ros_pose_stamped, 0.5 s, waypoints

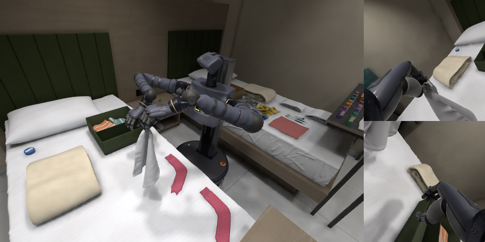R 512 -252 783, 18 -15 -97, 98 6 17, 40, tips 15 19 124, 21 74 126, 4 74 125, -12 75 122, -28 77 109. L 657 27 1002, 30 -28 -91, -68 61 -41, 0, tips 16 -38 125, 22 -53 126, 4 -50 126, -13 -47 121, -28 -49 109. Base. Camera 1055 478 1437, -68 -47 -56, -60 79 7
right_pose: {position: {x: 0.5116, y: -0.2520, z: 0.7833}, orientation: {x: 0.687, y: 0.717, z: 0.007, w: 0.119}}
right_gripper: {position: 0.0402}
right_thumb: {thumb_x: 0.0154, thumb_y: 0.0191, thumb_z: 0.1245}
right_index: {index_x: 0.0209, index_y: 0.0743, index_z: 0.1255}
right_middle: {middle_x: 0.0039, middle_y: 0.0744, middle_z: 0.1255}
right_ring: {ring_x: -0.0124, ring_y: 0.0747, ring_z: 0.1216}
right_little: {little_x: -0.0276, little_y: 0.0769, little_z: 0.1092}
left_pose: {position: {x: 0.6569, y: 0.0272, z: 1.0021}, orientation: {x: -0.396, y: 0.895, z: -0.191, w: 0.083}}
left_gripper: {position: 0.0000}
left_thumb: {thumb_x: 0.0159, thumb_y: -0.0384, thumb_z: 0.1246}
left_index: {index_x: 0.0219, index_y: -0.0527, index_z: 0.1264}
left_middle: {middle_x: 0.0043, middle_y: -0.0500, middle_z: 0.1255}
left_ring: {ring_x: -0.0128, ring_y: -0.0471, ring_z: 0.1215}
left_little: {little_x: -0.0276, little_y: -0.0487, little_z: 0.1091}
base: {forward: 0.0000, left: 0.0000, turn_left: 0.000}

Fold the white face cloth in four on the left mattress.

right_gripper: {position: 0.0406}
right_thumb: {thumb_x: 0.0154, thumb_y: 0.0189, thumb_z: 0.1245}
right_index: {index_x: 0.0209, index_y: 0.0746, index_z: 0.1255}
right_middle: {middle_x: 0.0040, middle_y: 0.0745, middle_z: 0.1255}
right_ring: {ring_x: -0.0124, ring_y: 0.0748, ring_z: 0.1216}
right_little: {little_x: -0.0275, little_y: 0.0772, little_z: 0.1092}
left_pose: {position: {x: 0.6568, y: 0.0272, z: 1.0023}, orientation: {x: -0.396, y: 0.895, z: -0.191, w: 0.083}}
left_thumb: {thumb_x: 0.0211, thumb_y: -0.0801, thumb_z: 0.1004}
left_index: {index_x: 0.0180, index_y: -0.0243, index_z: 0.1122}
left_middle: {middle_x: 0.0050, middle_y: -0.0378, middle_z: 0.1184}
left_ring: {ring_x: -0.0125, ring_y: -0.0473, ring_z: 0.1218}
left_little: {little_x: -0.0277, little_y: -0.0494, little_z: 0.1088}
base: {forward: 0.0001, left: 0.0000, turn_left: 0.000}
